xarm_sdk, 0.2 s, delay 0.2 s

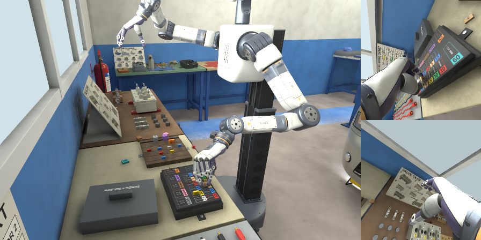R 595 -64 1261, 0 0 -100, 100 0 0, 96, tips 15 -12 123, 21 106 124, 4 106 125, -13 107 122, -28 104 102. L 379 539 855, 9 50 -86, -97 -15 -19, 2, tips 14 -37 123, 15 -64 125, 6 -45 63, -10 -43 56, -22 -41 51. Base. Camera 579 1133 1352, -17 -90 -39, -98 19 0
right.set_servo_cartesian([594.7, -64.2, 1261.2, 180.0, -0.1, 90.1])
right.set_gripper_position(850)
right.move_thumb(15.0, -12.0, 123.1)
right.move_index(21.1, 105.6, 124.2)
right.move_middle(4.0, 106.3, 125.3)
right.move_ring(-12.5, 106.7, 121.6)
right.move_little(-28.1, 104.4, 102.2)
left.set_servo_cartesian([378.7, 538.7, 855.3, -167.9, 28.0, -75.3])
left.set_gripper_position(19)
left.move_thumb(13.8, -37.0, 122.7)
left.move_index(15.1, -63.8, 124.9)
left.move_middle(6.0, -44.6, 62.7)
left.move_ring(-10.3, -42.7, 55.8)
left.move_little(-21.9, -41.4, 50.9)
base.move(0.0, 0.0, 0.0)

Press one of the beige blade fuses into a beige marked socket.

right.set_servo_cartesian([595.4, -63.0, 1261.1, 180.0, 0.0, 90.0])
right.move_thumb(14.9, -12.0, 123.1)
left.set_servo_cartesian([381.9, 539.8, 849.6, -176.3, 28.6, -79.4])
left.set_gripper_position(0)
left.move_thumb(22.2, -72.4, 103.6)
left.move_index(24.6, -22.2, 101.9)
left.move_middle(6.0, -44.7, 62.8)
left.move_ring(-10.6, -42.2, 56.2)
left.move_little(-21.5, -41.3, 51.0)
base.move(-0.1, 0.2, 0.0)
